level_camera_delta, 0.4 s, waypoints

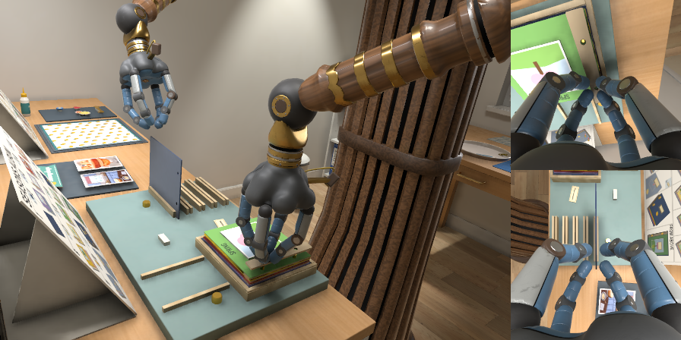R -233 300 994, 32 82 -48, -92 39 6, 25, tips 0 -22 179, 23 0 179, 0 22 178, -22 0 179. L 65 424 631, -4 100 -2, 92 3 -39, 12, tips 0 13 181, 21 -6 178, 1 -18 178, -16 0 176. Base. Camera 531, 4 38 92, 100 -10 0

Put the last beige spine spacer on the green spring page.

R500500500500500500501t500500500i500500500m500500500r500500500 L500510500500500499489t500492496i494506497m499503498r500500500 B500501500
